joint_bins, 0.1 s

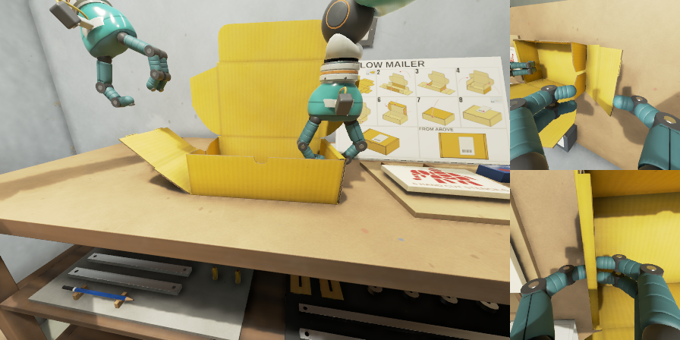R joints 133 39 -116 80 119 -61 -36, 567 -58 35, 1 1 -100, -3 100 1, 4, tips 0 -13 129, 12 8 130, -12 8 130. L joints 130 87 -106 91 132 -71 -66, 535 285 159, 2 -42 -91, -4 91 -42, 47, tips 0 32 129, 12 -31 130, -12 -32 131. Torso joints 392. Base. Head 10 20. Camera 187 16 158, 93 16 -34, 17 -99 0

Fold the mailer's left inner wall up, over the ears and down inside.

128 128 128 128 128 128 128 0 128 128 128 128 128 128 128 128 128 109 132 131 115 147 128 100 95 128 128 128 128 128 128 128 128 128 128 128 128 128 128 128
